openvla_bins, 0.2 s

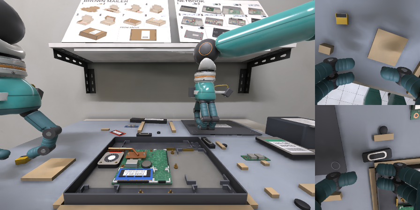R 146 75 348, 0 99 14, -5 14 -99, 26, tips 0 -24 129, 12 20 130, -12 20 130. L -257 100 191, 0 99 14, 96 -4 26, 36, tips 0 27 130, 12 -26 131, -12 -26 131. Base. Head 0 8. Camera 977, 0 -99 -14

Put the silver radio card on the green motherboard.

128 128 128 128 128 128 47 128 128 127 128 129 129 128 129 129 109 128 125 126 53 117 72 128 128 128 128 128 128 128 128 128 128 128 128 128 128
